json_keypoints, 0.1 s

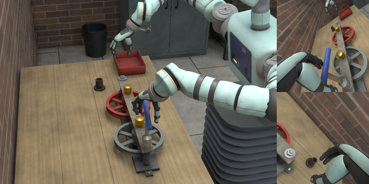R 505 -299 173, 0 0 -100, 100 0 0, 39, tips 13 13 104, 18 65 105, 3 65 105. L 516 226 219, -1 0 -100, -56 83 0, 59, tips 14 -5 105, 17 -76 106, 4 -76 105. Base. Camera 767 1246 970, -18 -83 -53, -98 21 0
{"right": {"points": [505.2, -299.0, 292.7, 475.9, -299.0, 172.6, 535.0, -298.8, 172.8], "thumb": [12.5, 13.4, 104.4], "index": [18.2, 65.2, 105.1], "middle": [3.0, 65.0, 105.4]}, "left": {"points": [516.4, 225.4, 338.6, 493.6, 258.0, 218.8, 537.9, 193.1, 218.4], "thumb": [13.6, -4.9, 105.2], "index": [17.4, -75.6, 106.0], "middle": [3.6, -76.5, 105.4]}, "base": [0.0, 0.0, 0.000]}

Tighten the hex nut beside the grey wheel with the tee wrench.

{"right": {"points": [506.0, -299.1, 292.1, 476.8, -299.2, 172.1, 535.6, -299.0, 172.2], "thumb": [12.7, 13.5, 104.5], "index": [18.9, 65.0, 105.2], "middle": [3.0, 64.9, 105.5]}, "left": {"points": [516.5, 225.4, 339.4, 488.9, 257.8, 219.3, 543.3, 191.2, 219.6], "thumb": [12.6, 0.1, 104.2], "index": [18.1, -78.8, 105.8], "middle": [3.4, -78.2, 105.4]}, "base": [0.1, 0.0, 0.000]}
